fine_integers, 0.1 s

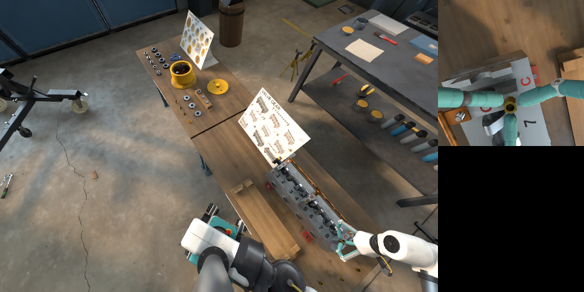R 282 -475 171, 0 1 -100, -23 97 1, 19, tips 0 -16 166, 13 8 167, -15 8 167. Base. Camera 86 17 1017, 39 21 -89, 46 -89 -1
28213,-47466,17072,3578,-31173,-109,1921,0,-1600,16611,1320,808,16655,-1461,776,16676,0,0,0

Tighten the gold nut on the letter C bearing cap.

28188,-47428,17109,13664,-28278,-59,2008,0,-1640,16704,1417,883,16738,-1439,761,16776,7,-15,0
